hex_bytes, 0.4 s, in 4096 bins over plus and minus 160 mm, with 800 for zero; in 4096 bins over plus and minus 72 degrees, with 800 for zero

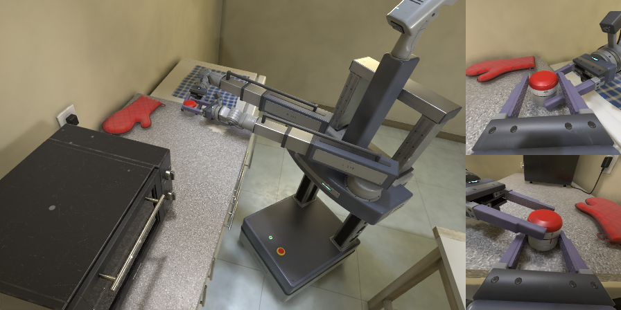R -122 794 1109, -25 29 -92, -96 0 26, 61. L -120 758 1106, -86 14 49, 50 0 87, 61. Camera 1722, 7 69 72, 99 -11 0

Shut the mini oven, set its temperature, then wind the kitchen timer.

8027FC7FF80080080055B7F27FF80C70C7FE81555C
